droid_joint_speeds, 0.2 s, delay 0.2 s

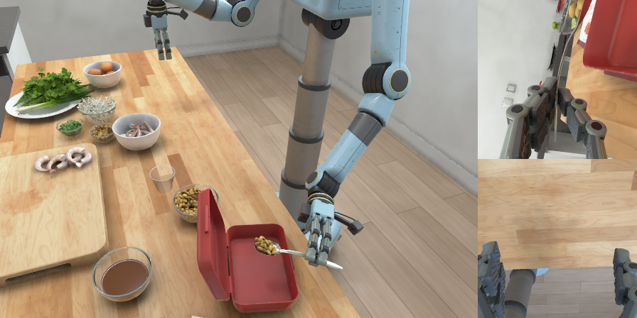R joints 29 0 85 0 -114 0, 515 -241 200, 0 0 -100, 0 -100 0, 104. L joints 0 26 48 -97 -46 64, 400 682 80, 57 82 -5, 14 -16 -98, 0. Torso joints 707. Camera 732 1057 703, -30 -74 -61, -93 36 2

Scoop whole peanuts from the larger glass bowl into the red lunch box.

[0.00, 0.00, 0.00, 0.00, 0.00, 0.00, 0.00, -0.09, 0.03, 0.32, 0.36, -0.06, -1.18, 1.00, 0.000]
